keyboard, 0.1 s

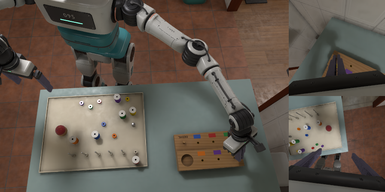R -443 787 378, 0 100 0, -97 0 25, 128. L 389 929 114, 27 90 -35, -79 0 -62, 5. Base. Camera 1030, 0 92 38, 100 0 0

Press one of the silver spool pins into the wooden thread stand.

L> z15
